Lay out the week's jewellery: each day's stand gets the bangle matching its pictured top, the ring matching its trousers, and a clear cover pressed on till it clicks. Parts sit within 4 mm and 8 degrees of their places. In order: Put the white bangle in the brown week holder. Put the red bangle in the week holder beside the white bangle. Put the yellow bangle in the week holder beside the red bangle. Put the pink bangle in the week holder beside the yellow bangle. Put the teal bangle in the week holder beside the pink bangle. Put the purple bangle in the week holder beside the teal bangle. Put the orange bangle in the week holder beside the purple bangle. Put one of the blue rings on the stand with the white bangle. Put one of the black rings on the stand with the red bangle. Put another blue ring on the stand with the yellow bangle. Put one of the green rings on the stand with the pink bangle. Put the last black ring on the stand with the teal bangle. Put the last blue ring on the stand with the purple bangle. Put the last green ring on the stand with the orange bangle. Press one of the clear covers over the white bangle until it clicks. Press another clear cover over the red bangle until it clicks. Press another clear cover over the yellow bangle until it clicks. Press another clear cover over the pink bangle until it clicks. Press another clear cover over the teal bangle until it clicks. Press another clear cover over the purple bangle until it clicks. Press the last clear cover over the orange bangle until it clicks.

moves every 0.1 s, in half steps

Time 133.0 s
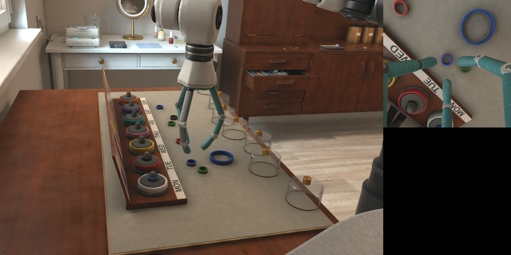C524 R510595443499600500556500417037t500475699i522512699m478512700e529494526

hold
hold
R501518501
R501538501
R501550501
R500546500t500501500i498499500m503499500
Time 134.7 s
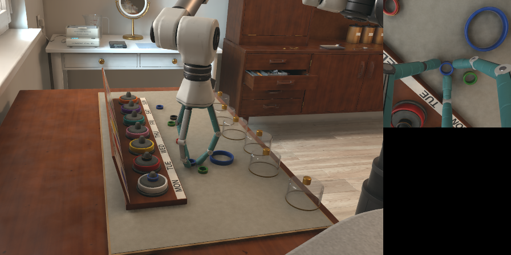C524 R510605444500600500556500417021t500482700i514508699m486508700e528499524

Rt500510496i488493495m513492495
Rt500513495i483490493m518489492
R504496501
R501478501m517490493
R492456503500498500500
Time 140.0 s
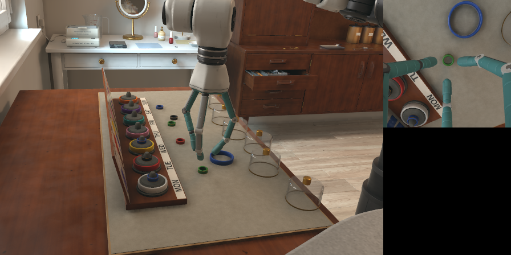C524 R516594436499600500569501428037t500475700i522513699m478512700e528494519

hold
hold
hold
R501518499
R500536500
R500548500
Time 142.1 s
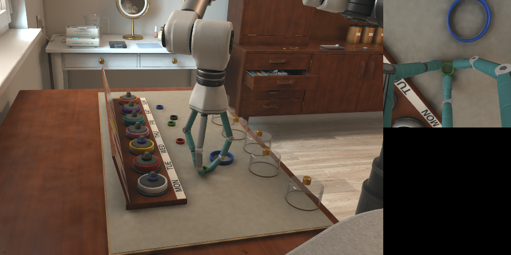C524 R516605436500600500569500428018t500485698i514508699m488508699e527499518

R499480501i483491494
R492460509
R469446531
R443438553e508478551
R422440572
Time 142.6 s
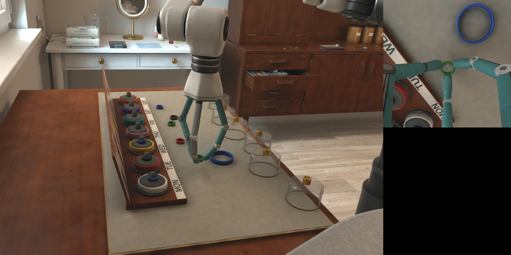C524 R512598439500600500569500428018t500485698i514508699m488508699e528497523

R410444583
R404450588
R400454590
R400458590
R401464589
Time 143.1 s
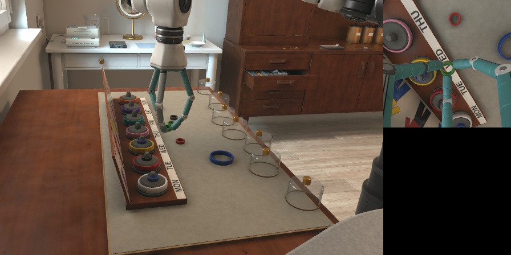C524 R494589455500600500569500428018t500485698i514508699m488508699e530495536

R410472583
R419480575e503504517
R438492557i483492494m515489494
R459502541
R478506523
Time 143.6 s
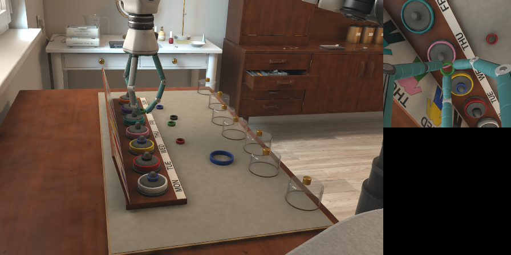C524 R476585472500600500569500428018t500485698i514509699m487507699e531496540

hold
Rt500509498i487490495m515494495
Rt500507498i490491496m512497496
Rt500507498
hold
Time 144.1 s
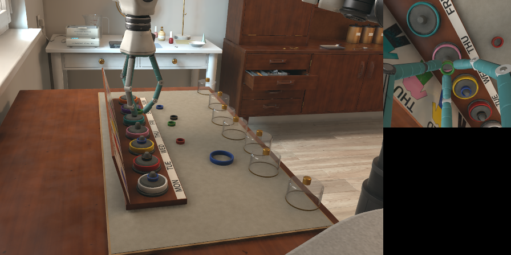C524 R474586473500600500569500428018t500484699i514509699m487507699e531497541

R501504499
R501518499
R500532497
R500540497
R501538499
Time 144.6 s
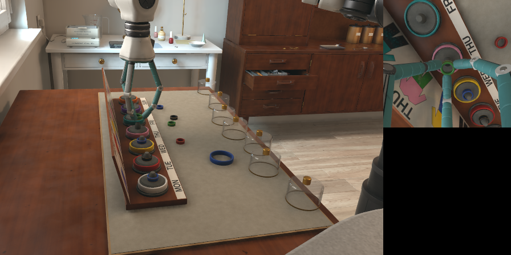C524 R474591473500600500569500428018t500484699i514509699m488507699e531498540

R503530500
R503522500
R503516500
Rt500504499i494496498m506498498
R503502500t500499500i500500501m500500501
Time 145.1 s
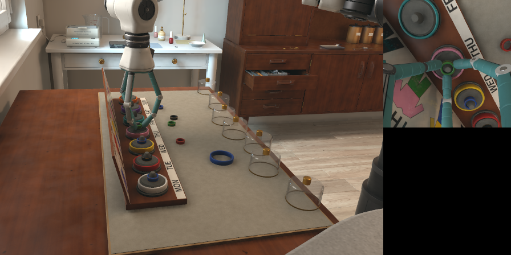C524 R474596473500600500569500428019t500484699i515509699m488507699e530501539

Ri501500500m499500500
R503498500t500498500i501501500m498500500
Rt500498500i501501499m498501499
Rt500497500i502501500m498502500
Rt500494500i505503500m494504500
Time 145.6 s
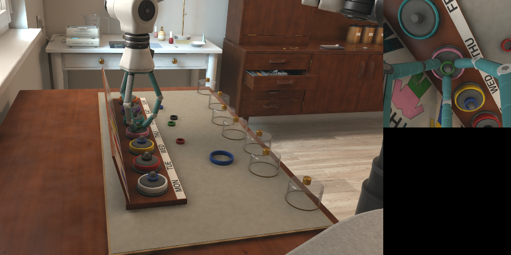C524 R474596473500600500569500428025t500481699i517511699m485509699e530501539

Rm494504500
Rt500496500m495503500
Ri501500500
hold
hold
R507478507m500500501
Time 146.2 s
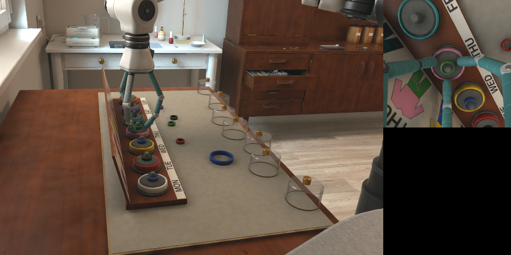C524 R474596473500600500569500428037t500475699i522513700m478513699e530501539

R515460519500504500500
R532454551500514500500
R550462582500526500500
R562478607500536500500
R569490616500540500500
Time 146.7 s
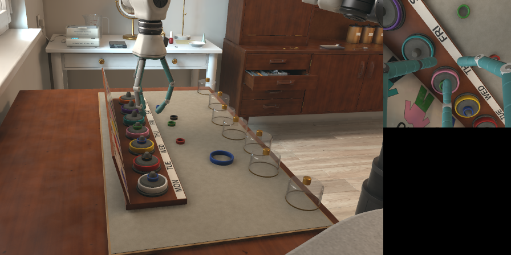C524 R481590487499600500558500418037t500475699i522513700m478513700e536498553

R572500619501542499500e562514618
R572506616501540499500e566526614
R566512608501536499500e567540598
R557518594500530497500
R544522571
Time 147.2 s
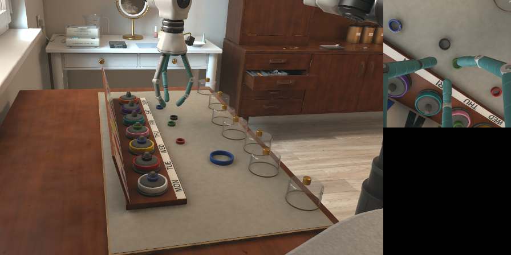C524 R494592509500600500535500406037t500475699i522513700m478513700e549504576

R530522547
R518516525
hold
hold
hold
hold
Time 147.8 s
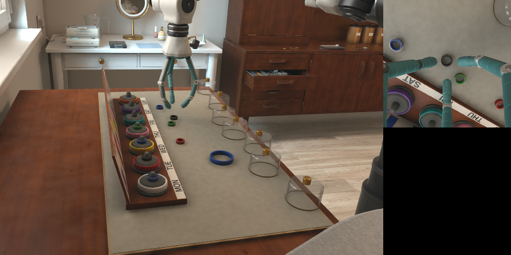C524 R497595514500600500533500406037t500475699i522513700m478513700e554507581

R503518500
R501536501
R501548501
R501544501t500502501i498498500m503498500
R503534500t500501500i497498499m504498499
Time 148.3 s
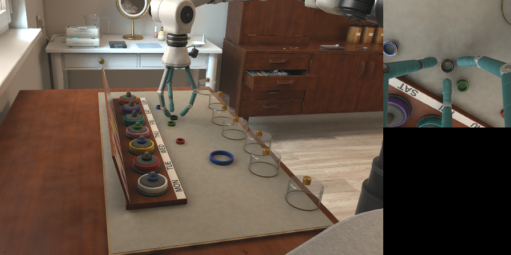C524 R497603514501600500533500406034t500476700i521512699m480512700e553508580

R503524500t500506498i491495497m510494497
Rt500502500i498499500m502499500
Rt500506499i494497499m506497498
Rt500499501i504502501m495503501
Rt500500501i500500501m500500501
